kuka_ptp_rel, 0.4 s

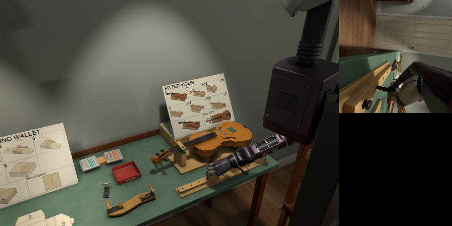R joints 5 27 -62 84 -3 4 -39, 352 34 48, 77 24 -59, -19 97 14, 0, tips 13 29 104, 14 44 106, 6 37 57, -8 33 52, -18 33 47. Torso joints 880. Base. Camera -255 787 903, 66 -57 -49, -65 -76 -1

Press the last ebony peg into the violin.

PTP_REL {A1 -0.09, A2 1.16, A3 -0.09, A4 3.31, A5 0.15, A6 -2.24, A7 0.34}
GRIP(0.3)
SET_middle({middle_x 0.0, middle_y 0.0, middle_z -1.5})
SET_ring({ring_x 0.1, ring_y 0.9, ring_z -1.6})
SET_little({little_x -0.1, little_y 1.1, little_z -0.5})
